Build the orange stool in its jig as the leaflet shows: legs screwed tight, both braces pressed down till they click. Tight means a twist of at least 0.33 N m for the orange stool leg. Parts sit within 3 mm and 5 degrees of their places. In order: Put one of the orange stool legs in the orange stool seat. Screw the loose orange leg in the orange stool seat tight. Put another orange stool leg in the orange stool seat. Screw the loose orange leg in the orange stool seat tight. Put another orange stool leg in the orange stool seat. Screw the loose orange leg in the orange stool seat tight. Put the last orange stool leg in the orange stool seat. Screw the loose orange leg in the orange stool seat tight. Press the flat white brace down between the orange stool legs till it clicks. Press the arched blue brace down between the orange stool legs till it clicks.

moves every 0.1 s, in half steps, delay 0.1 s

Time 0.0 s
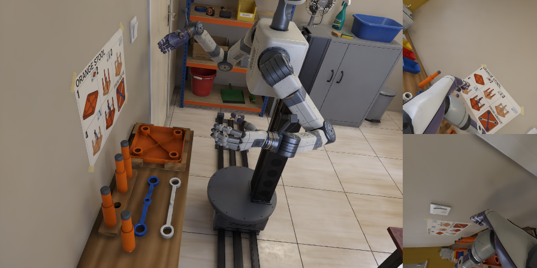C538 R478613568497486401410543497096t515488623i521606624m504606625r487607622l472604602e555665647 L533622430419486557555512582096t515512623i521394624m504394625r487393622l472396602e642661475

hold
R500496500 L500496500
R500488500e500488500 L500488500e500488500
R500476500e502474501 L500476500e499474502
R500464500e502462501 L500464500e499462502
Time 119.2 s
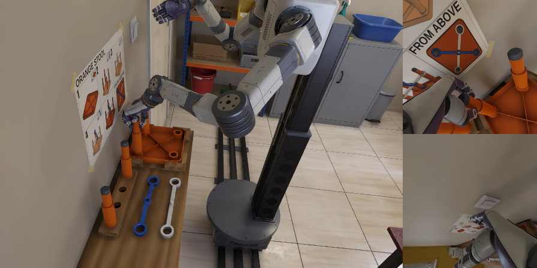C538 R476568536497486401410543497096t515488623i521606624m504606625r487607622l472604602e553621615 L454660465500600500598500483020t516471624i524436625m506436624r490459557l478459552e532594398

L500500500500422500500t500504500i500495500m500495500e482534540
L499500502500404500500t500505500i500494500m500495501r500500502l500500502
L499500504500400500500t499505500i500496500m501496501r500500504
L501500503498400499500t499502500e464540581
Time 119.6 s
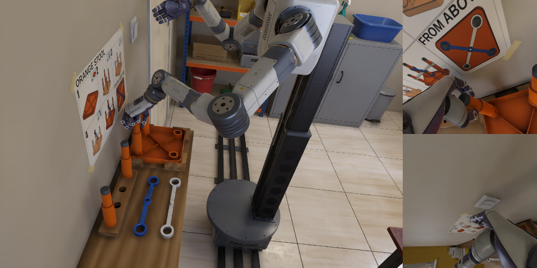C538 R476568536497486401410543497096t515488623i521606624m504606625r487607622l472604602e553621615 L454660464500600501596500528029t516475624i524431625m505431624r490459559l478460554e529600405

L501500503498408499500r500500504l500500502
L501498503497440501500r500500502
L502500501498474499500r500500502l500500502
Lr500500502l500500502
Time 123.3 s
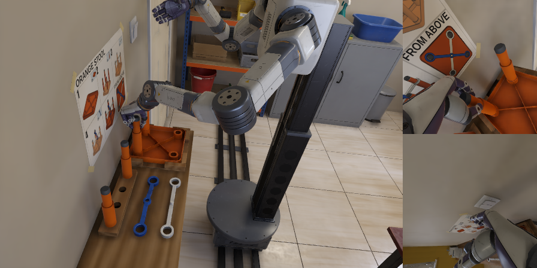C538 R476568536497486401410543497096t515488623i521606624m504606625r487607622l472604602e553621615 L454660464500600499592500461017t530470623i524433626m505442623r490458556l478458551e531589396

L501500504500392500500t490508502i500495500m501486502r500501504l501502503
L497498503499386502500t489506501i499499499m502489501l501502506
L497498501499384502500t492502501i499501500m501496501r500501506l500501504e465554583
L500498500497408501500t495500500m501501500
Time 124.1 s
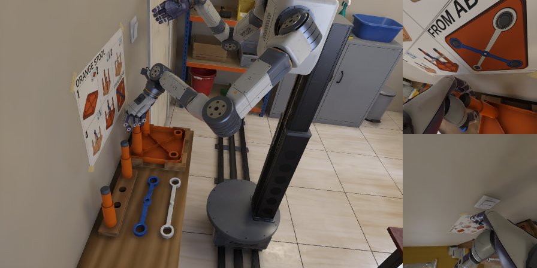C538 R476568536497486401410543497096t515488623i521606624m504606625r487607622l472604602e553621615 L454660464499600500578500562034t516477624i524428626m506429625r490460565l478461558e527608415

Lt499494500i500507500m500506500l501500502
Lt500497500i500503500m500501500l500500501
L499500502501502498500t501486497i499508498m500506498r500500498l500500499
Lt500501500i500507500m500505500r499500500l500501500
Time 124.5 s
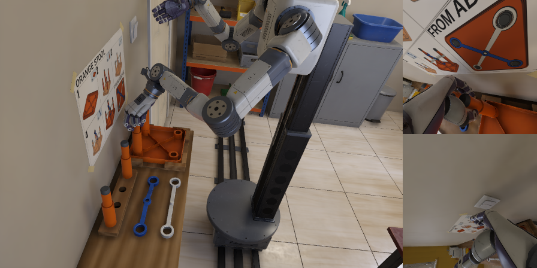C538 R476568536497486401410543497096t515488623i521606624m504606625r487607622l472604602e553621615 L454660464500600500578500562027t515474624i523432626m506432625r490460566l479461559e527608415

L500500500500502500500t500502500i500505500m500504500r500500501l500500501
Li500498500m500503501r500500501
L500502500500510500500t501494499i500504499m500501500
L500502500500544500500t501485497i499508498m500505498r500500497l501500497
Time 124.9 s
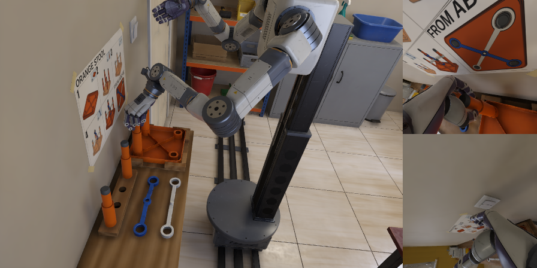C538 R476568536497486401410543497096t515488623i521606624m504606625r487607622l472604602e553621615 L454660464500600500580500560024t515475624i523435625m506437625r490460566l478461560e527608415

L500502500500582500500t501484496i499509498m499505497e526462435
L500502500500604500500t501482495i499509497m499507497r500500497
L500504500502602501500t498480493i499512496m500507497r500500497l501500497
L500502500502566501500t495478492i498514495m500507497r500500497
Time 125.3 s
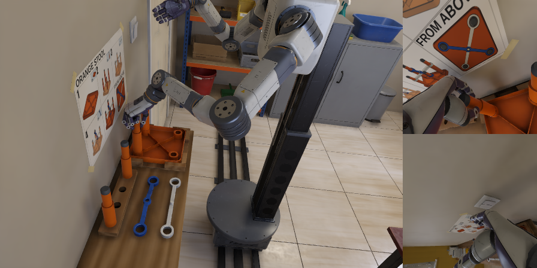C538 R476568536497486401410543497096t515488623i521606624m504606625r487607622l472604602e553621615 L454660464500600499600500508018t522471624i524436626m505440624r490460563l479461557e531602405

L499502502502528501500t491476491i498517494m501507497r500500497
Lt489474490i497519493m500507497r500500497l500500498
Lt488473489l500500498
Lt487474490r500499497l500500498
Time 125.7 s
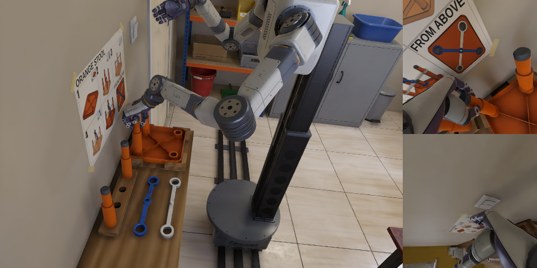C538 R476568536497486401410543497096t515488623i521606624m504606625r487607622l472604602e554621615 L454660464500600499599500489016t525470623i523436626m505441623r491460559l479461554e533598400

L501502504500512500500t487472489l500499498
L499502502501528498500t486472488i498520493m501508496
L499502502501532498500
Lt483472487i499521492r499499499l500499499
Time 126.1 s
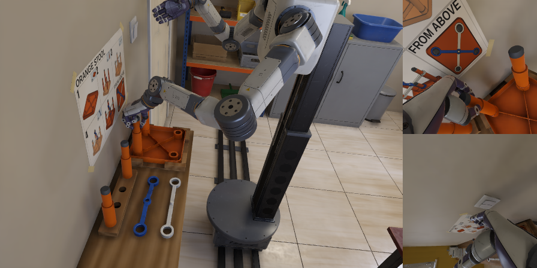C538 R476568536497486401410543497096t515488623i521606624m504606625r487607622l472604602e554621615 L454660464500600499598500478015t526469623i522435626m505442623r491459557l479460552e533597399

hold
hold
L501502504502522501500t481472487i496520492m501506497r500498500l500499500
L499502504502536501500
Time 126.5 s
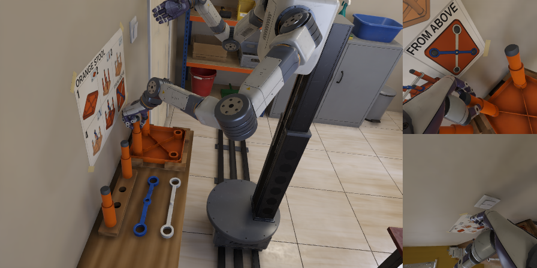C538 R476568536497486401410543497096t515488623i521606624m504606625r487607622l472604602e554621615 L454661464500600499597500474014t527469623i526436626m505443623r490459556l478459551e533596398

L499502504500530500500
L501502504501514498500
hold
hold
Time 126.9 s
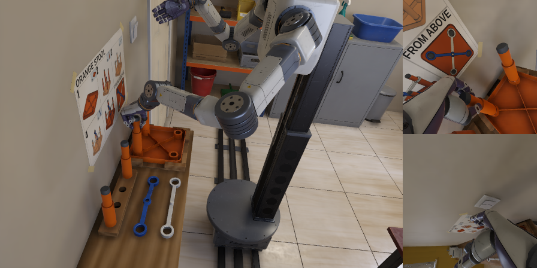C538 R476568536497486401410543497096t515488623i521606624m504606625r487607622l472604602e554621615 L454661464500600499591500459013t529468622i523435626m504444623r490457556l478458551e533593397

Lt479473488i498521492m502503498r500500499
Lt488486496i499511497m501502499
Lt499500500i499500500m499500500r500500501
L502502507501478498500t499502500i499498500m499498500r500500501
L502502505501436498500t499504500i500496500m500495500e506548525
L502500505500402500500t495511501i500490500m500485502r500501502l500501501
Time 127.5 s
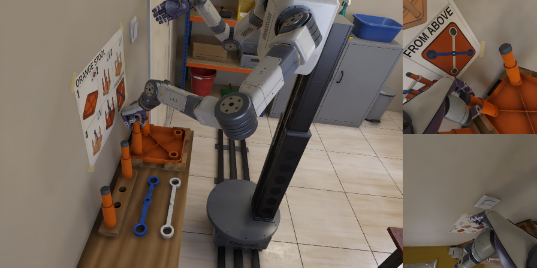C538 R476568536497486401410543497096t515488623i521606624m504606625r487607622l472604602e554621615 L454661464500600500595500469016t530470623i523433626m504443622r490457557l478458551e533594397

L501500503499386502500t490520501i500483499m501479502r500500503l501502505
L497498501499380502500t489515502i500488500m501475502r500502506l500501503
L496498499497382501500t491508501i500495500m502486501r500501504l501502505e464550593
L498486499497408501500m502496500r500500503l500501504
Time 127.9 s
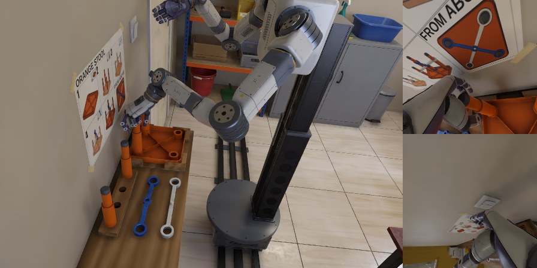C538 R476568536497486401410543497096t515488623i521606624m504606625r487607622l472604602e553621615 L454661464500600501593499536051t521486624i523418625m505422625r490458560l478460555e532608409

L501466498497450501500t497500500m501502500r500500502
L506452489501482503500r500500502l500500502
L513446479506494508500
L524466462511494517500r500500502
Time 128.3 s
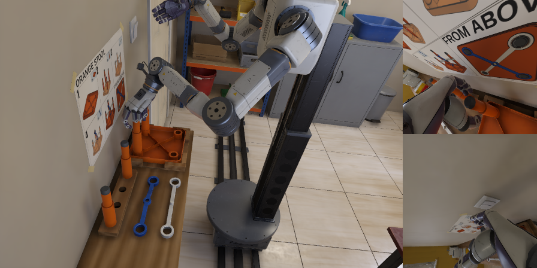C538 R476568536497486401410543497096t515488623i521606624m504606625r487607622l472604602e553621615 L455654463499600501570500571054t516488625i523419626m506419625r490459564l478461559e527611418

L535498446518494523500r500501501e566494425
L542522434523492527500r500501501e587492413
L540528431524492529500e593486418
L535528434524492529500e593480426
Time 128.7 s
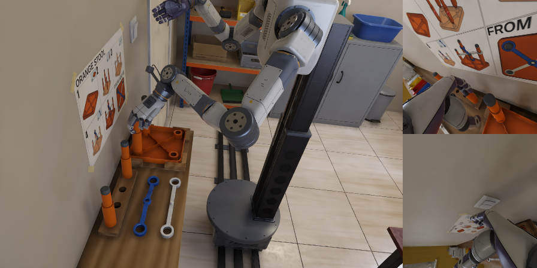C538 R476568536497486401410543497096t515488623i521606624m504606625r487607622l472604602e553621615 L461654453482597514566502575054t515488625i523419626m506419625r490460566l478461559e539609404

L526528435524492529500e584474438
L517530436524492529500e577474448
L509530437524492529500e567474459
L502532437524492529500e556480471
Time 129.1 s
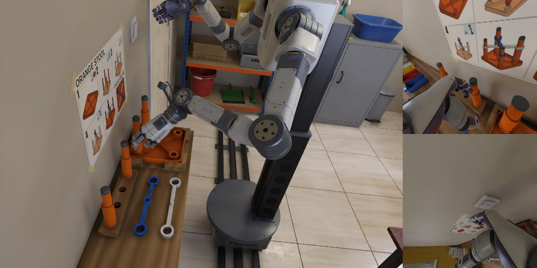C538 R476568536497486401410543497096t515488623i521606624m504606625r487607622l472604602e553621615 L465658441463589526562502578054t515488625i523419626m506419625r490460566l478461559e557605391

L493532439522492529500e546490482
L486536447521492526500
L477538461519494524500
L475540479513496517500
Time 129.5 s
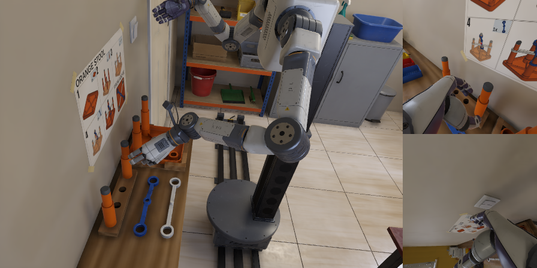C538 R476568536497486401410543497096t515488623i521606624m504606625r487607622l472604602e553621615 L463664430445575537557501582054t515488625i523419626m506419625r490460566l478461559e567602387

L476534496508496509500
L482524504
L490512505
hold
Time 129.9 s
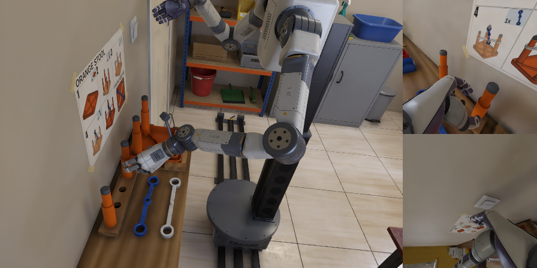C538 R476568536497486401410543497096t515488623i521606624m504606625r487607622l472604602e553621615 L458671427439567541555500583054t515488625i523419626m506419625r490460566l478461559e568609391

hold
hold
hold
L490510505
L479522512499500502500
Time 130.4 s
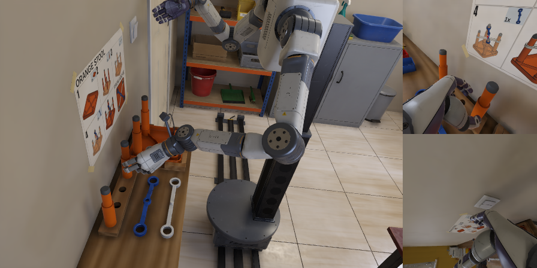C538 R476568536497486401410543497096t515488623i521606624m504606625r487607622l472604602e553621615 L458672428438568541555500583054t515488625i523419626m506419625r490460566l478461559e568610392

L473530518
L472532520
L475526517e477520524
L483518513
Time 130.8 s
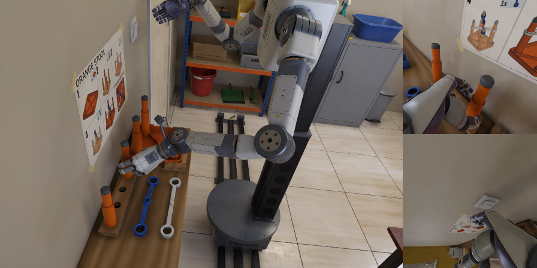C538 R476568536497486401410543497096t515488623i521606624m504606625r487607622l472604602e553621615 L452678431438567541555500583054t515488625i523419626m506419625r490460566l478461559e565615397

L490510505
L497506501
L498502499
hold
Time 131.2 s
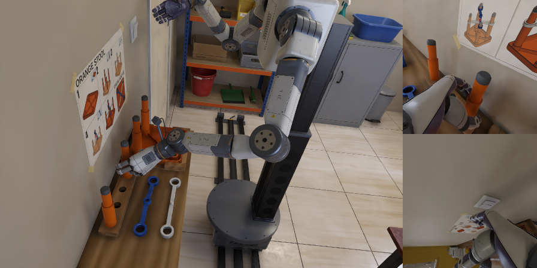C538 R476568536497486401410543497096t515488623i521606624m504606625r487607622l472604602e553621615 L450680433438567541555501583054t515488625i523419626m506419625r490460566l478461559e562617400

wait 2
Lt500495500i500505500m500504501
hold
Lt500495500i500505500m500505500
Lt500496500i500506500m500506500
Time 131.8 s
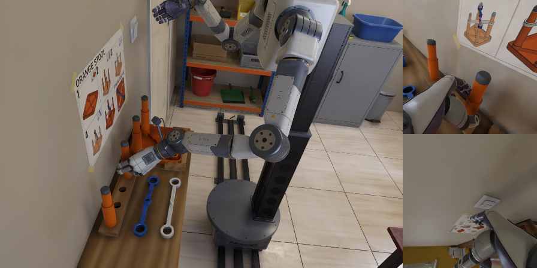C538 R476568536497486401410543497096t515488623i521606624m504606625r487607622l472604602e553621615 L450680433438567541555501583046t515484625i523423626m506422626r490460566l478461559e562617400

Lt500496500i501506500m500506500
Lt500496500i500506500m500505500
Lt500496500i500506500m500506500
Lt499495500i500506500m500506500
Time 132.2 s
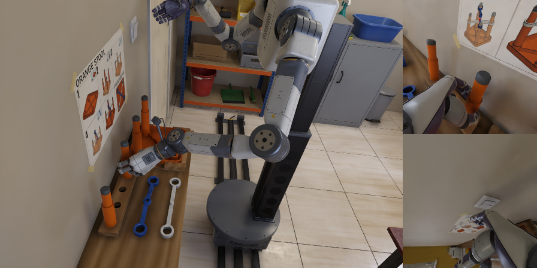C538 R476568536497486401410543497096t515488623i521606624m504606625r487607622l472604602e553621615 L450680433438567541555501583035t516480625i524430626m506429626r490460566l478461559e562617400

Lt499500500i500506500m500506500
Lt500496499i500503499m500502499
Lt501487497i499506498m500505498r500500498l501500499
Lt502477494i499508497m500507496r500500497l501500497
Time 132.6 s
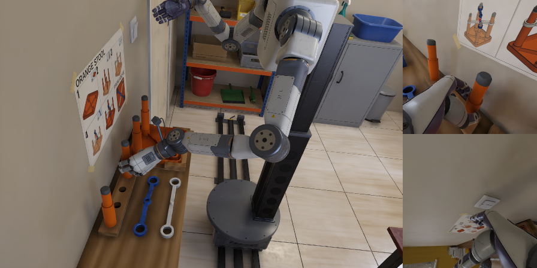C538 R476568536497486401410543497096t515488623i521606624m504606625r487607622l472604602e553621615 L450680432438567540555501583032t515480625i524434626m506433626r490460566l478461559e562617400

Lt502476494i499510497m500509496
Li498511497m500510496r500500497l501500497
Lr500500497
Ll500500498
Li499512497r500500497l500500498
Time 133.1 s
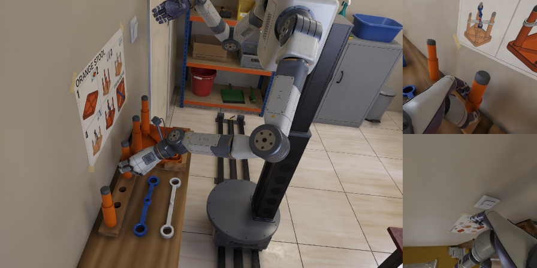C538 R476568536497486401410543497096t515488623i521606624m504606625r487607622l472604602e553621615 L450680433438567540555501583029t515477624i523433625m507433625r491460561l479461555e562617400

L500496500
L502480501r500499497l500499498
L502460501
L508440509500502500500
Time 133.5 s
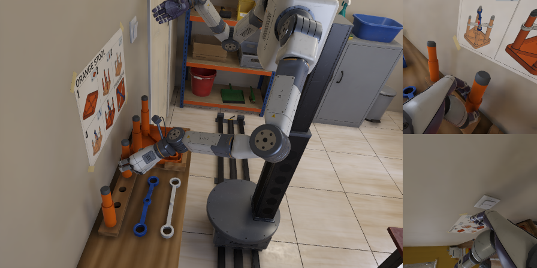C538 R476568536497486401410543497096t515488623i521606624m504606625r487607622l472604602e553621615 L450677433438567540555501584029t515477624i524434626m507433625r491459558l479460553e562617399

L516434520500504500500r499499499l500499499e504466470
L536452542500508500500e513474475
L554476565500514500500e522490486
L564492579502516501500t503477494r500499499l500499499e527504496
